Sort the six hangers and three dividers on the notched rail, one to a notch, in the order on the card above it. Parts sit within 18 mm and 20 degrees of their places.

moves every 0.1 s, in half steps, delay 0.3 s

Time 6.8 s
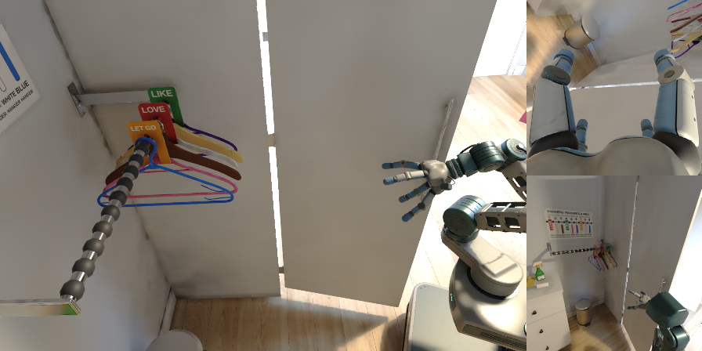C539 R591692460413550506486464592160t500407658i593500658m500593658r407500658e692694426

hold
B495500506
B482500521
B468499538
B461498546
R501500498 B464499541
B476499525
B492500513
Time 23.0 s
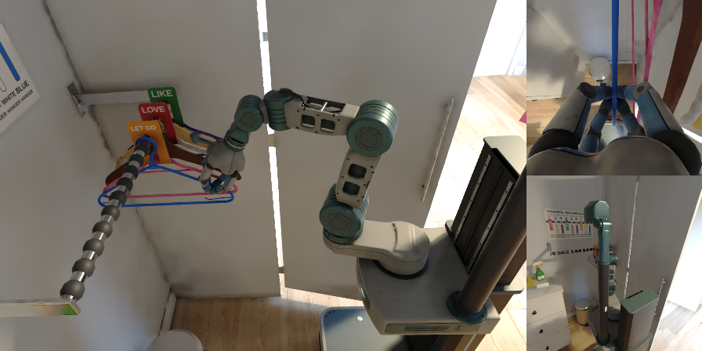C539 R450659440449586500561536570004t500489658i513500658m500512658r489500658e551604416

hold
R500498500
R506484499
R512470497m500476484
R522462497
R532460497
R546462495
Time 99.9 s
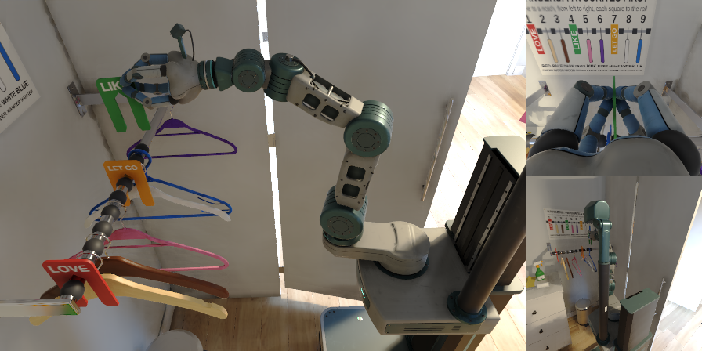C539 R422575425400504500503571571007t500487656i513500656m500513657r488500657e550603412

R501502386i477501486m499475485r525501484
R501512388
R500520393
R499528397t500512493i477501485m499475484r525501484
R499528404i477501486m499475484r525501484
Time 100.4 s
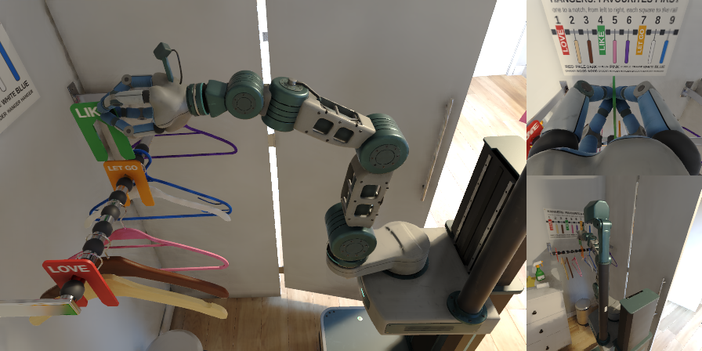C539 R421575395400504500503571571007t500487656i513500656m500513657r488500657e551603399

R499524424i477501486m499475484r525501484
R500518447i477501486m499475484r525501484
R499510474i477501486m499475484r525501484
Ri477501486m499475484r525501484
Rt500512494i477501486m499475484r525501484
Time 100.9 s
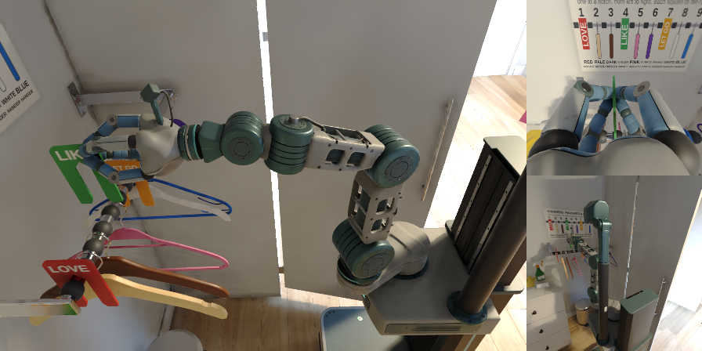C539 R421581373400505501504570571007t500487656i512500656m500513657r488500657e551603389

Ri477501486m499475484r525501484
R500502500i477501486m499475484r525501484
R500516500497500500500i477501485m499475484r525501484
R500534500494500501500i477501485m499475484r525501484
R502544501i477501485m499475484r525501484
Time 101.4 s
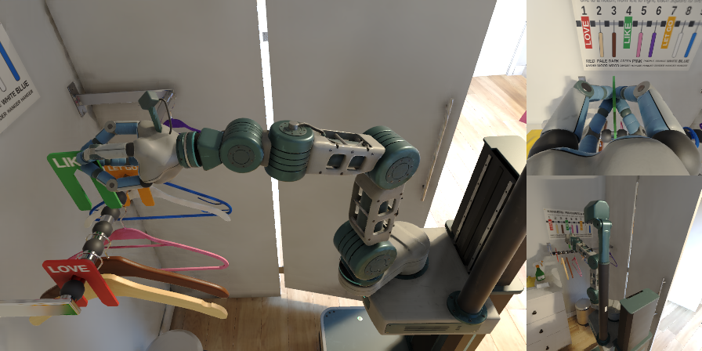C539 R421582372400504501504571571007t500487656i512500656m500513657r488500657e551603389

R502550501i477501486m499475484r525501484
R499558502i477501485m498475483r525501484
R499564502i477501485m498475483r525501484
R499570502i477502486m498475484r525502484
R500570500i477502485m498475484r525502484e506500492
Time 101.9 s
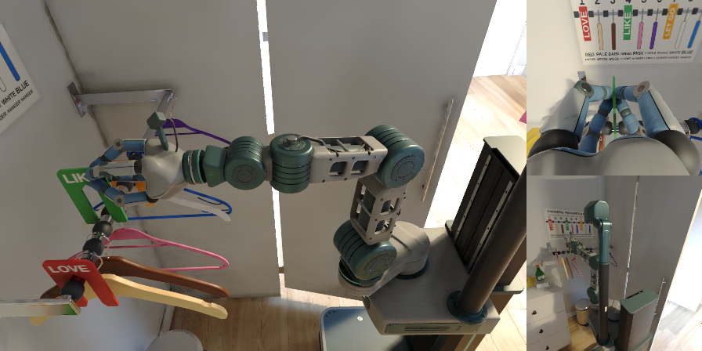C539 R421594372400504501503572569007t500487656i512500656m500513657r488500657e554603390

R500560500i477502485m498475484r525502484
R501544498i477502485m498475484r525502484
R499522502i477502486m498475484r525502484
Ri477502486m498475484r525502484
R500500500i477502486m498475484r525502484
